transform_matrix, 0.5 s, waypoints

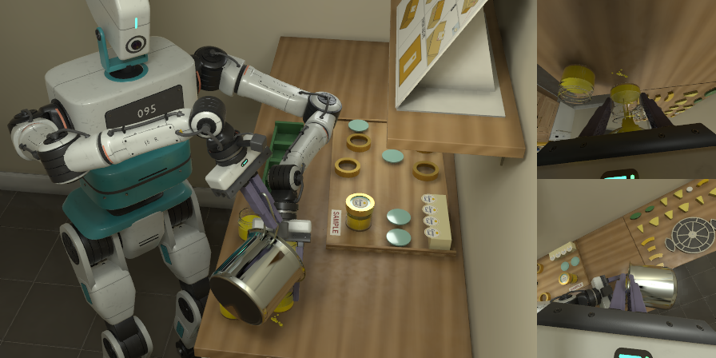R 607 17 321, 31 31 -90, 25 -94 -24, 6. L 596 41 81, 52 -47 -71, 67 74 0, 65. Base. Camera 1497 -656 1290, -63 47 -61, 61 80 -1
right matrix: 0.917 0.247 0.313 0.607 0.145 -0.938 0.314 0.017 0.372 -0.243 -0.896 0.321; gripper: 0.006
left matrix: -0.527 0.671 0.522 0.596 0.478 0.742 -0.471 0.041 -0.703 0.001 -0.711 0.081; gripper: 0.065
base: 0.000 0.000 0.000

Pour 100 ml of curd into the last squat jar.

right matrix: 0.912 0.250 0.324 0.605 0.156 -0.944 0.289 0.019 0.378 -0.214 -0.901 0.324; gripper: 0.000
left matrix: -0.525 0.671 0.523 0.595 0.477 0.742 -0.472 0.042 -0.705 0.002 -0.710 0.082; gripper: 0.055
